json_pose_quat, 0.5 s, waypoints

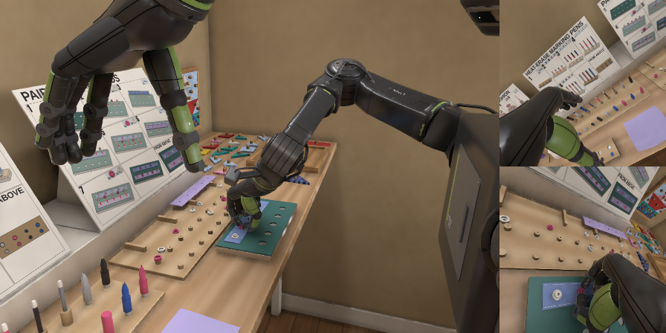R 480 -139 15, 0 0 -100, 84 -54 0, 2, tips 18 34 106, 18 57 108, 6 44 66, -10 41 60, -21 40 54. L 423 285 327, 0 0 -100, -100 0 0, 96, tips 15 12 123, 21 -106 124, 4 -106 125, -13 -107 122, -28 -104 102. Base. Camera 214 566 435, 31 -89 -34, -94 -33 0
{"right": {"position": [0.480, -0.139, 0.015], "rotation": [0.001, -0.879, -0.478, 0.000], "gripper": 0.002, "thumb": [0.018, 0.034, 0.106], "index": [0.018, 0.057, 0.108], "middle": [0.006, 0.044, 0.066], "ring": [-0.010, 0.041, 0.060], "little": [-0.021, 0.040, 0.054]}, "left": {"position": [0.423, 0.285, 0.327], "rotation": [0.001, 0.707, -0.707, 0.000], "gripper": 0.096, "thumb": [0.015, 0.012, 0.123], "index": [0.021, -0.106, 0.124], "middle": [0.004, -0.106, 0.125], "ring": [-0.013, -0.107, 0.122], "little": [-0.028, -0.104, 0.102]}, "base": [0.000, 0.000, 0.000]}

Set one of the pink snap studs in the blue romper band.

{"right": {"position": [0.479, -0.139, 0.014], "rotation": [-0.001, -0.879, -0.477, -0.001], "gripper": 0.007, "thumb": [0.018, 0.030, 0.107], "index": [0.018, 0.061, 0.108]}, "left": {"position": [0.424, 0.285, 0.327], "rotation": [-0.001, 0.707, -0.707, -0.002]}}
